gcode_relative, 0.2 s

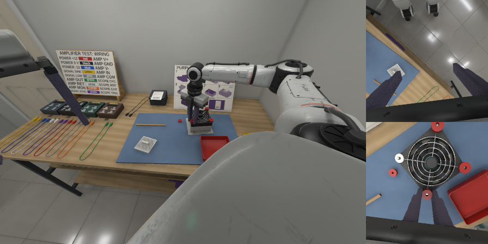R 428 -453 107, 0 0 -100, -100 -5 0, 23. L 440 15 364, 0 0 -100, 0 100 0, 128. Base. Head -47 43. Camera 127 -60 551, 50 -53 -68, -73 -69 0

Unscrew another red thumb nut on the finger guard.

T1 G91 G1 X0.0 Y0.0 Z0.0 A0.0 B0.0 C24.0 S0.0
